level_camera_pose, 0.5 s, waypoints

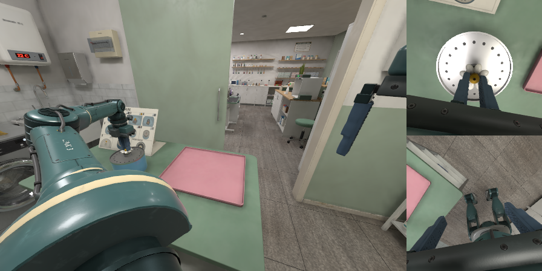R 241 95 123, 0 100 0, 59 0 -81, 110. L -389 339 596, -1 100 0, 95 1 -31, 18. Base. Head 54 24. Camera 472, 0 41 91, 100 0 0
R560524281500600500559500419110 L403585399499600500595501469018 B500500500 E500500

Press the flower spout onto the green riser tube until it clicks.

L403580399499600500595500469067
